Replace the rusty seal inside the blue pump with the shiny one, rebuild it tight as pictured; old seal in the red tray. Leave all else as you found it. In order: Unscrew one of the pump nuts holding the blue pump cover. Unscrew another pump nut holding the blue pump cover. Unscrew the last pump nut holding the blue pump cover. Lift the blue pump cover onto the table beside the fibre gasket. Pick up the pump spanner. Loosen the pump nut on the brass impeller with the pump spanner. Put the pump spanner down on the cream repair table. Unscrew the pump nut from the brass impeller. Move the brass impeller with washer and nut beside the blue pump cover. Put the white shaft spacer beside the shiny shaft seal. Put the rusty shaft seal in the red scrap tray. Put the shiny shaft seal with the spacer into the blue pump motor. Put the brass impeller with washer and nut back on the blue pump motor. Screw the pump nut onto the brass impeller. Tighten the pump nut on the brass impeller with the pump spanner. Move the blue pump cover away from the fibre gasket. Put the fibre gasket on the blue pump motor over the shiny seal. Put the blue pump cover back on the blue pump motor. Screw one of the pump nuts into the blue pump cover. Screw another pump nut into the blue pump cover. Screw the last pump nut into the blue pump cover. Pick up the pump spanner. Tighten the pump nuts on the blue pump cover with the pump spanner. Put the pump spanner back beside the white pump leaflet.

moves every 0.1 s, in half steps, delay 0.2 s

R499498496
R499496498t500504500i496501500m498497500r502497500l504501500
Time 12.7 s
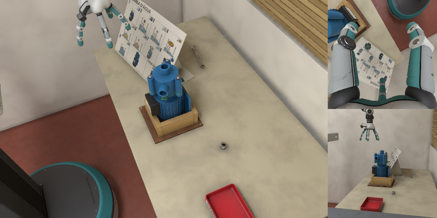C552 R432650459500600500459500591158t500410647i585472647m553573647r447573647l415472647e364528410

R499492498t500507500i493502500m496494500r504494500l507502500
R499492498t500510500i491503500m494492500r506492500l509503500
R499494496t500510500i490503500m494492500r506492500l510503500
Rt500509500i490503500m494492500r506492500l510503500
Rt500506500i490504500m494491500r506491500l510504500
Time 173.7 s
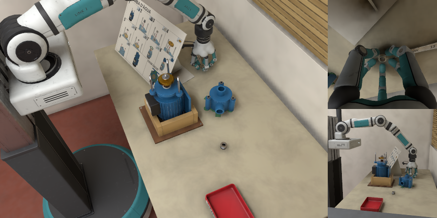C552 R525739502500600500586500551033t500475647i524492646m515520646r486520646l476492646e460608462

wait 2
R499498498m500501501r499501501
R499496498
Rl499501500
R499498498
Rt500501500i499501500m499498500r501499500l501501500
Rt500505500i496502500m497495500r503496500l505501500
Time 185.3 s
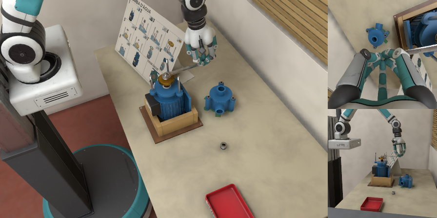C552 R520679446518598497438514577008t500488644i513491645m507511644r495509644l489497644e434551429

R478498530500474500500
R477498527500474500500
R475498525500474500500
R475498525500474502500
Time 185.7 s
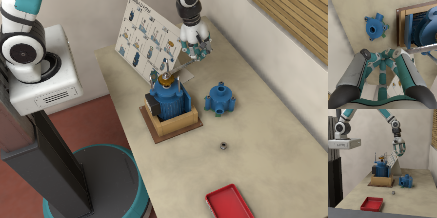C552 R516679453518598501424514564008t500488644i513491645m507511644r495509644l489497644e432550430

R474498522500474502500
R474498520502474500500
R472498520502474500500
R471498518500474500500
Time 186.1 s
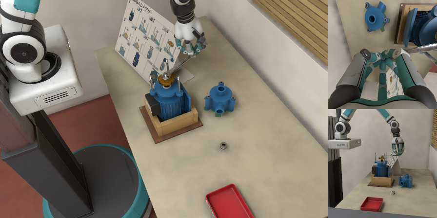C552 R510679459517598504413513548008t500488644i513491645m507512644r495509644l489498644e429548432

R473498516500476500500
R482498508500486502500
hold
R499498498
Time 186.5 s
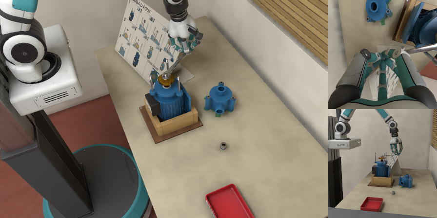C552 R505679463516598507406513531008t500488644i513491644m507511644r495509644l489498644e426547432

hold
hold
R505498495500506500500
R512498493500512500500
R513496499
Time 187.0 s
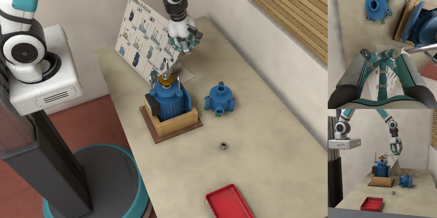C552 R505679463516598507406513531008t500488644i513491645m507511644r495509644l489498644e426547432

R508496508500504500500
R505490512
R504480509
R501466504
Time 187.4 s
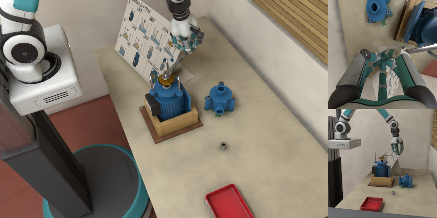C552 R507679464516598506408513536008t500488644i513491645m507511644r495509644l489498644e428547433

R499456498
R498456481500506500500
R497466462501514502500
R496476431501524502500
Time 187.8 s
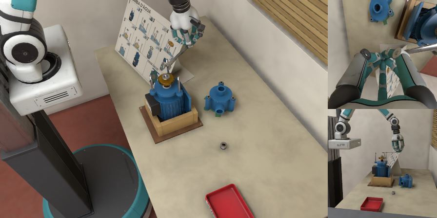C552 R508672465516598506408513537008t500488644i513491644m507512644r495509644l489498644e425546432

R497482403503532505500
R496482382503538505500
R494484373503544505500
R493490371501546504500
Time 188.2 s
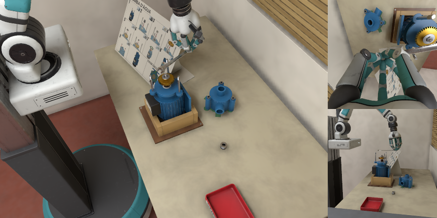C552 R507667449515599505417510554008t500488644i513491644m507512644r495509644l489498644e420543426

R494502373501544504500
R495528379501542504500
R497556388501540504500
R498580401499534504500
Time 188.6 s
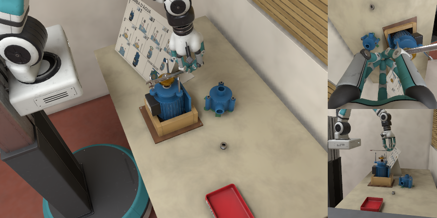C552 R506666421513599503439506579008t500488644i513491644m507511644r495509644l489498644e418541418

R497594413500530502500
R495600420500528502500
R494602422500528502500
R496602423498526501500
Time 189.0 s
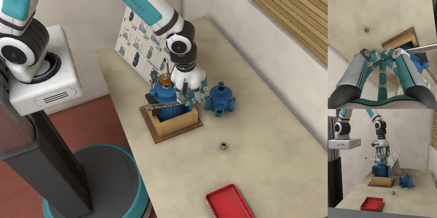C552 R506684401511599501460504592008t500488644i513491644m507511644r495509644l489498644e428546411

R496604425498526501500
R496604425500526500500
R496602425500528500500
R495596427498526500500
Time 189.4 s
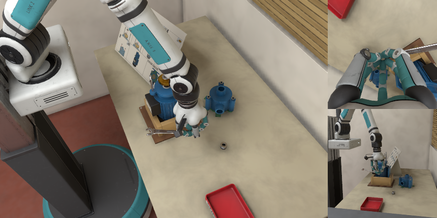C552 R506707384510600499479503598008t500488644i513491644m507511644r495509644l489498644e443558402

R495590437498522500500
R496580458500514500500
R498568481500508500500
R499548494
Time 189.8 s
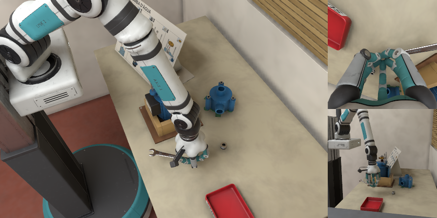C552 R505727370509600498497503600008t500488644i513491644m507511644r495509644l489498644e453573390

R498532500
R498518501
R500510502t500516489i477511482m486480482r513480482
R498504501t500510494i484509488m491486489r508486489l516504488
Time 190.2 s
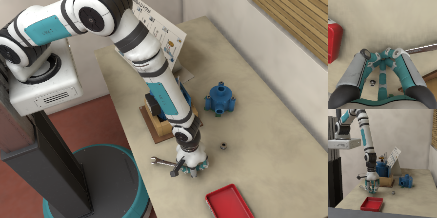C552 R505737368509600497499503600008t500488644i513491644m507511644r495509644l489498644e458583387

Rt500497499i498504497m500498497r498500498l501499497
Rt500488503i509500502m507508502r491510503l489495502
Rt500486503i511500502m508509503r490512503l487495503
Rt500487504i511501503m508510504r489513505
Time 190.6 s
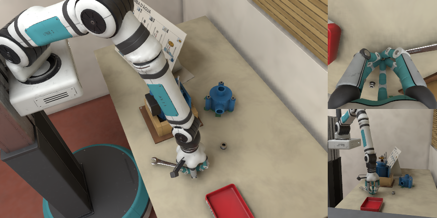C552 R505739368509600497499503600009t500487643i514491644m508512644r494509643l488497643e459584386

Rt500495502i506501502m504505502r495506502l494498502
Rt500499500i502501500m501501500r499502500
Rt500501500i499500500r501499500
hold
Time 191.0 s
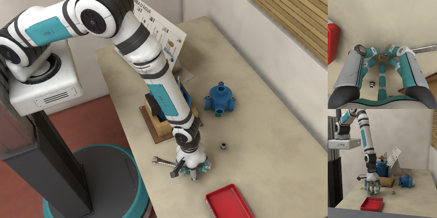C552 R505739368509600497499503600036t500474647i525492647m515521647r485521647l476492647e459584386

Rt500501500
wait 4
R498498501
hold
R500498502
hold
R498498501
R498494501t500499500i501500500m500501500r499501500l499500500
R498474501i502500500
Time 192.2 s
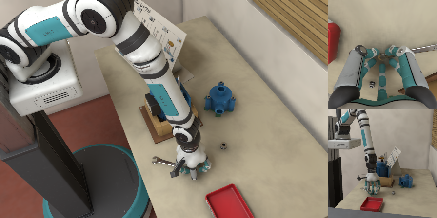C552 R505739368509600497499503600034t500475647i524492647m515521646r485520647l476492647e459584387

R497452503500504500500t500502500i498501500m499499500r502498500l502501500
R494436515502520500500t500507500i494502500m497496500r504495500l506502500
R488430532504540501500t500510500i490503500m495493500r506492500l509503500
R482416549506562501500t500511499i489504499m494491500l511503499
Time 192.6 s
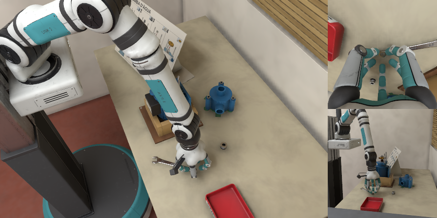C552 R505734369509600497500503600035t500474647i524492647m515521646r485521647l476492647e457580388

R479404561508578502500t500506499i494502499m497496500r504495499l506502499
R477400567508586502500t500504499i495502499m497495499r503496499l505501499
R477400567508586502500i497501498m498497498r503496498l503501498
R475400566505586503500t500507496i489504494m493490494r507490494l511503494
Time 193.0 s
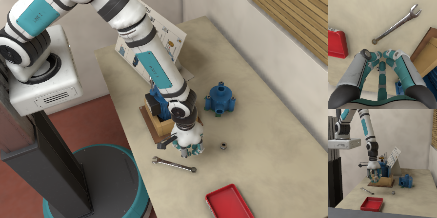C552 R502716378507600498541499591015t500486646i514495647m510514647r490513647l486495647e449565396

R475398568505588503500t500500501i499500500m499499500r501499500l501500500
R477396568507588504500t500502499i496501498m498497498r502497498l504501498
R476398570507588504500t500501499i498500499m499499499r501499499l501501499
R476400572505586503500t500499500i501500501m501501501r499501501l498500501
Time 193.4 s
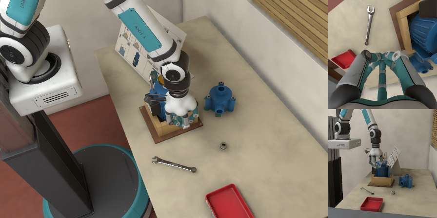C552 R497695393505600497588497547006t500489645i510497645m507510645r494509645l489496645e434550406

R471408584503572505500t500502499i498501499m499498499r501498499l502501499
R468420595503554505500
R466446595503530503500t500507497i491503495m495493495r506492495l509503495
R471470584502508500500t500503499i496501498m498497498r503496498l504501498
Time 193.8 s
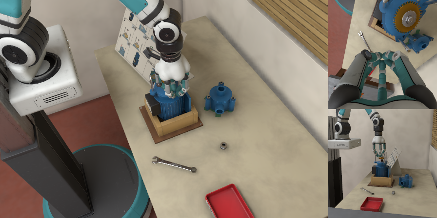C552 R491674409502600499599498488009t500487646i511496646m508511646r493510646l488496646e417541414

R478488563501494502500t500501500i498500499m499498499r501498499l502501499
R488496540501492502500t500498502i502499502m502503502r498502502l498499502
R492498523502494500500t500498501m500501502
R495498513502496500500t500499500m500500501r499501501l499500501
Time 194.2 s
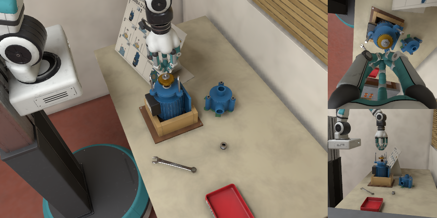C552 R485666427501600499597499477006t500489646i510497645m507510645r494508645l489496645e407538419

hold
hold
hold
hold
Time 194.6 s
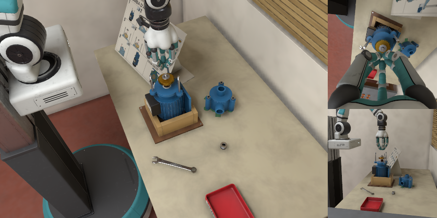C552 R484666431500600499598500480010t500487647i512496647m508511647r493510647l487496647e407538420

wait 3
R499500498
hold
hold
R500516498500498500500t500501500
R501536496
R501548496
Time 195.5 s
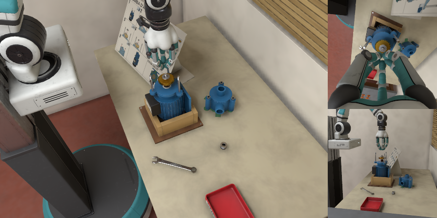C552 R484666431500600500598500480010t500487647i512496647m508511647r493510647l487496647e407538420

R499550498
R499542498502500499500
R499530498502492499500
R499514498500456500500
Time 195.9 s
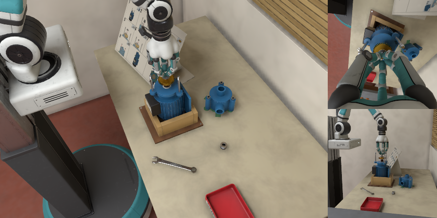C552 R484677430500600500598500481010t500487647i512496647m508511647r493510647l487496647e414540420

R499504498500418500500
R499504498500400500500m499499500l501500500
R499504498500396500500
R499504498500394500500i499499499
